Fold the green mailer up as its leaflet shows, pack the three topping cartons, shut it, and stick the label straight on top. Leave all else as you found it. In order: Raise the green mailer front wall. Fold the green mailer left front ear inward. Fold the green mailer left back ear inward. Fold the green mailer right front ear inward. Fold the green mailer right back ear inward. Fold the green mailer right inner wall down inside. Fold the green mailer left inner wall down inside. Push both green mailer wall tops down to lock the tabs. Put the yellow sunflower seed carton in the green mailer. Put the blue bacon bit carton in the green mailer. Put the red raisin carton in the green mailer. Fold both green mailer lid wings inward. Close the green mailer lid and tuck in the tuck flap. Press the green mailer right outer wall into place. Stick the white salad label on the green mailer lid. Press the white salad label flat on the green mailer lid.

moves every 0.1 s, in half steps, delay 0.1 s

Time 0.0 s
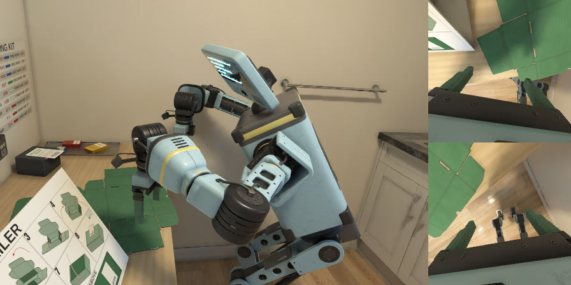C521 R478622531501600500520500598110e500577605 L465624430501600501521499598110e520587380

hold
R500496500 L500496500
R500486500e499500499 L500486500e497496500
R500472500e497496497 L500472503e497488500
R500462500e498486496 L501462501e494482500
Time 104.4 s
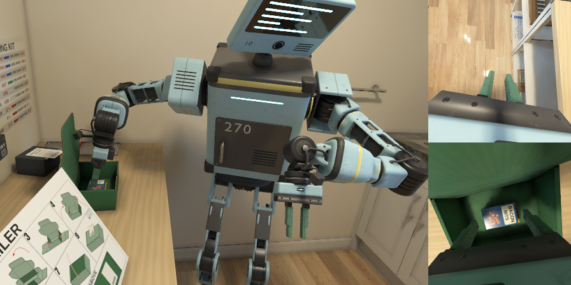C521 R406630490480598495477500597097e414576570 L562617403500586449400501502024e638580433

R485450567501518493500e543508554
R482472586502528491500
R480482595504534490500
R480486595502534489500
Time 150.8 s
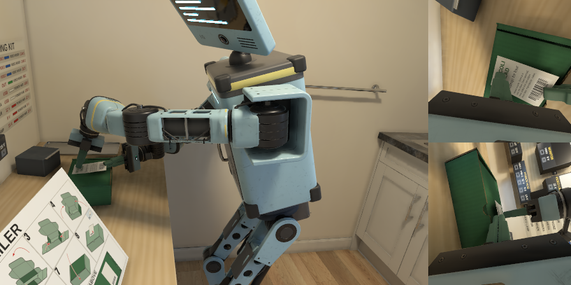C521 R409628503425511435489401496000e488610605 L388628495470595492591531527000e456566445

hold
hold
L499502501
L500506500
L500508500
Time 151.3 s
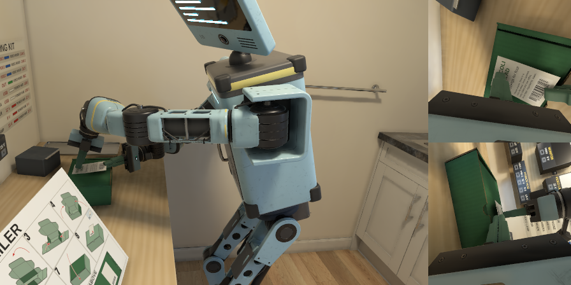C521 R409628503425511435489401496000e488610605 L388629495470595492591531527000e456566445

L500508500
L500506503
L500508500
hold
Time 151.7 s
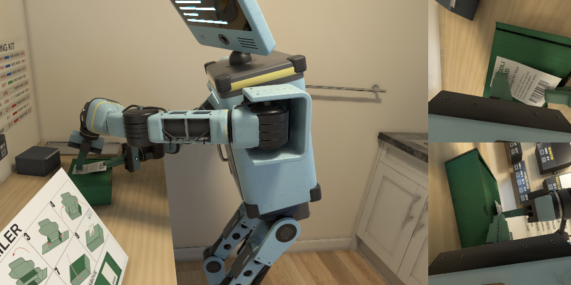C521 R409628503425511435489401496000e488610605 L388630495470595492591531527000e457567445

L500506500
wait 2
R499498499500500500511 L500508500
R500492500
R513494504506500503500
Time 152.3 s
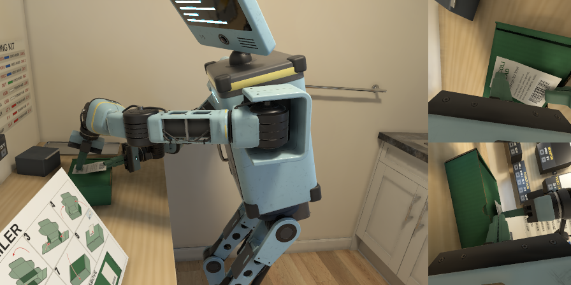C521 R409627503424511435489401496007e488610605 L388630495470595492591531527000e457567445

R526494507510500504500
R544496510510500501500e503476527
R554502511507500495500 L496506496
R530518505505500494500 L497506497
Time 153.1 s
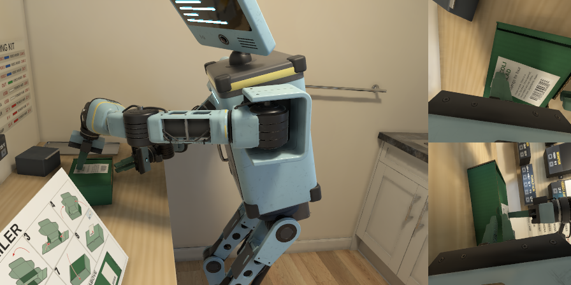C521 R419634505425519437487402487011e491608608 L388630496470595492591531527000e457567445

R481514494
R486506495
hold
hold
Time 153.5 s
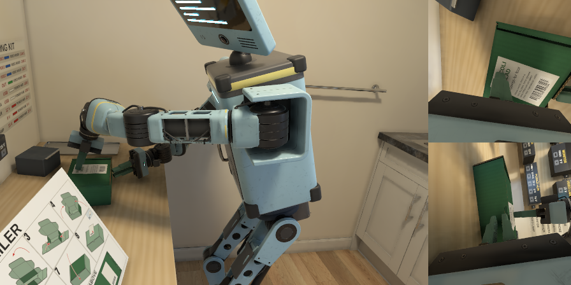C521 R417636504425519437487402487012e490609606 L387630495470595491591532527000e457567445

L506508503
L520508507
L538508512
L545510516
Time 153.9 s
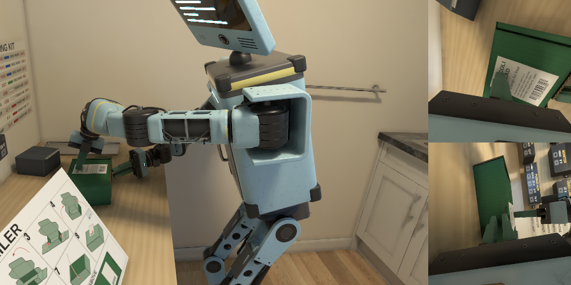C521 R417636504425519437487402487012e490609606 L389630496469595491591532527000e456567442

L546510517
L549508517
L548508516
L546506514
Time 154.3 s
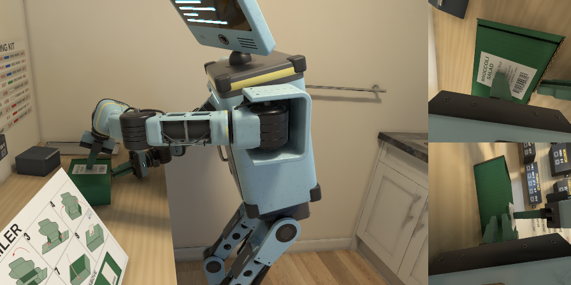C521 R416637504425519437486402487011e490609606 L398630498469595491591532527000e456568439

L548506516
L545506516
L541506515
L527506508
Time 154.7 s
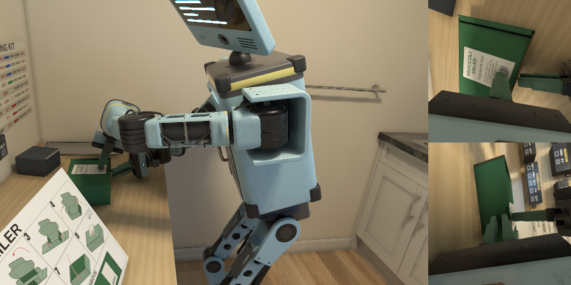C521 R416637504425519437486402487011e490609606 L408631501469595491591532527000e456569437

hold
hold
hold
R521498516500502503539 L500476497
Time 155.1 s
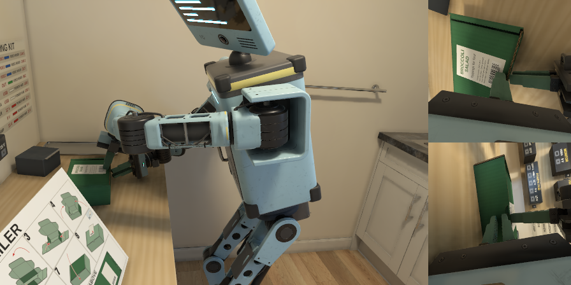C521 R416637504425519437486402487011e490609606 L410631502470595491591531527000e456569437

R540494530499506504500 L500448492501500499540
R538490529500516503500 L501438472500500500540
R528486522499524501500 L506450449499500499540e494468444
R521484519500528500500 L508456434500500500537e496470432
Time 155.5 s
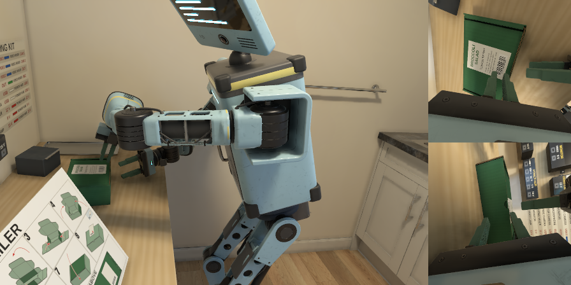C521 R424634510418517446487402489050e497610610 L411620496470595491591531527027e454563429

R521482519500530500500 L509458430500500500500e502476429
R520482520499530501500 L509460433e505478432
R520484520499528501500 L509464439
R511490512500516500500e506510490 L505478461
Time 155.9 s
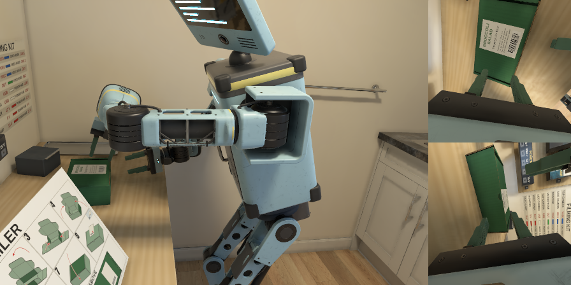C521 R428631514408517465485402492050e502615607 L413611481470595492591531527050e455558414

R503496503
hold
hold
R500500500
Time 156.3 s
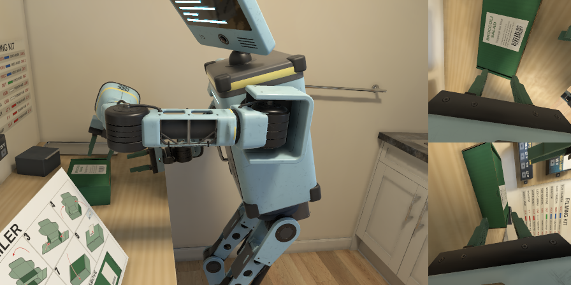C521 R428630515407517467484402492050e502614606 L413610480470595492591531526050e455557412

L501500499
hold
hold
hold
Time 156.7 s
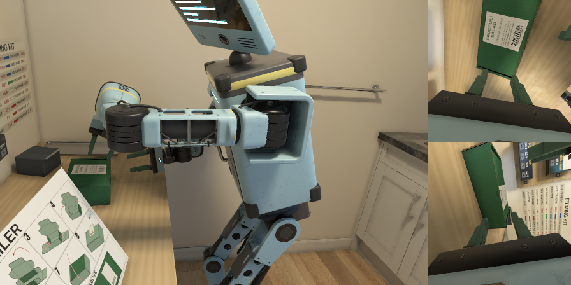C521 R428630515407517467484402492050e502614606 L413610479470595491591531527050e455557412

hold
hold
hold
hold
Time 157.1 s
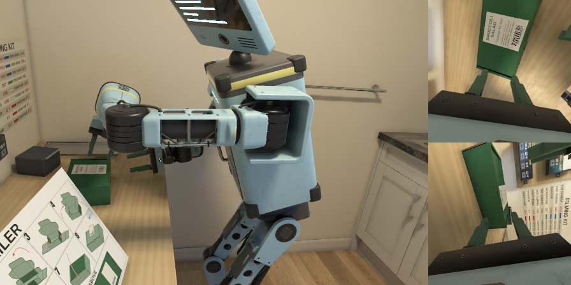C521 R428630515407517467484402492050e502614606 L413610479470595491591531527050e455557412

hold
hold
hold
hold
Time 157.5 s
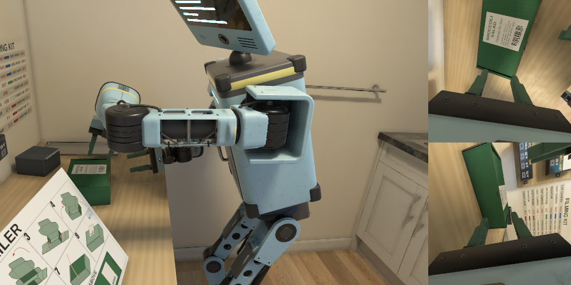C521 R428630515407517467484402492050e502614606 L413610479470595491591531527050e455557412

done
